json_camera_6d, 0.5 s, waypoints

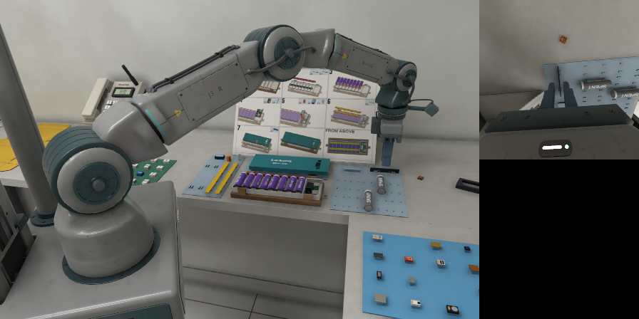R 386 -1 947, 8 89 46, -29 46 -84, 16. Base. Camera 501, -8 -89 -46
{"arm": {"position": [0.386, -0.001, 0.947], "rotation": [0.953, 0.068, -0.296, -0.293, 0.459, -0.839], "gripper": 0.016}, "base": [0.000, 0.000, 0.000]}

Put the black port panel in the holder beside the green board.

{"arm": {"position": [0.386, 0.017, 0.955], "rotation": [0.953, 0.067, -0.296, -0.293, 0.460, -0.838], "gripper": 0.016}, "base": [0.000, 0.000, 0.000]}
